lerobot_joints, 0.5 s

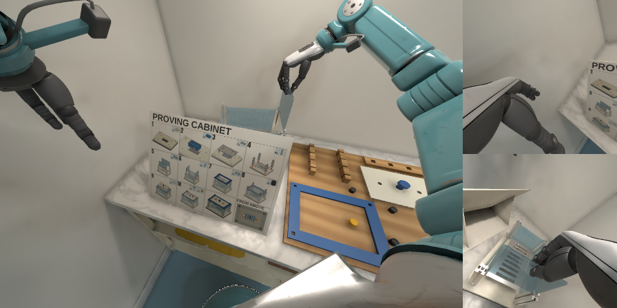R joints 106 57 -74 58 112 -87 -47, 572 -406 283, -1 4 -100, 60 80 3, 0, tips 15 40 125, 24 52 126, 6 56 126. L joints 151 27 -111 112 99 -93 109, 458 140 343, 0 0 -100, -82 -57 0, 96, tips 15 12 123, 21 -106 124, 4 -106 125. Torso joints 270. Base. Head -22 46. Camera 158 -30 506, 65 -26 -72, -37 -93 0
{"right_j1.pos": 106.1, "right_j2.pos": 57.3, "right_j3.pos": -73.7, "right_j4.pos": 58.5, "right_j5.pos": 112.4, "right_j6.pos": -86.7, "right_j7.pos": -47.4, "right_grip.pos": 0, "right_thumb_x.pos": 15.1, "right_thumb_y.pos": 39.7, "right_thumb_z.pos": 125.0, "right_index_x.pos": 24.2, "right_index_y.pos": 51.9, "right_index_z.pos": 126.2, "right_middle_x.pos": 6.0, "right_middle_y.pos": 55.6, "right_middle_z.pos": 126.0, "left_j1.pos": 150.5, "left_j2.pos": 26.6, "left_j3.pos": -110.9, "left_j4.pos": 111.5, "left_j5.pos": 99.1, "left_j6.pos": -92.9, "left_j7.pos": 109.4, "left_grip.pos": 100, "left_thumb_x.pos": 15.2, "left_thumb_y.pos": 12.3, "left_thumb_z.pos": 123.0, "left_index_x.pos": 21.1, "left_index_y.pos": -105.6, "left_index_z.pos": 124.2, "left_middle_x.pos": 4.1, "left_middle_y.pos": -106.2, "left_middle_z.pos": 125.3, "t1.pos": 270.0, "forward.pos": 0.0, "left.pos": 0.0, "turn_left.pos": 0.0, "pan.pos": -21.8, "tilt.pos": 45.7}

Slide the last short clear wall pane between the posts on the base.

{"right_j1.pos": 103.8, "right_j2.pos": 58.2, "right_j3.pos": -73.6, "right_j4.pos": 60.1, "right_j5.pos": 112.3, "right_j6.pos": -84.9, "right_j7.pos": -47.8, "right_grip.pos": 0, "right_thumb_x.pos": 19.0, "right_thumb_y.pos": 55.9, "right_thumb_z.pos": 119.1, "right_index_x.pos": 20.5, "right_index_y.pos": 40.4, "right_index_z.pos": 121.1, "right_middle_x.pos": 5.4, "right_middle_y.pos": 49.6, "right_middle_z.pos": 123.0, "left_j1.pos": 150.5, "left_j2.pos": 26.6, "left_j3.pos": -110.9, "left_j4.pos": 111.5, "left_j5.pos": 99.1, "left_j6.pos": -92.9, "left_j7.pos": 109.4, "left_grip.pos": 100, "left_thumb_x.pos": 15.1, "left_thumb_y.pos": 12.0, "left_thumb_z.pos": 123.1, "left_index_x.pos": 21.0, "left_index_y.pos": -105.5, "left_index_z.pos": 124.3, "left_middle_x.pos": 4.1, "left_middle_y.pos": -106.2, "left_middle_z.pos": 125.3, "t1.pos": 270.0, "forward.pos": 0.0, "left.pos": 0.0, "turn_left.pos": 0.0, "pan.pos": -21.8, "tilt.pos": 45.7}
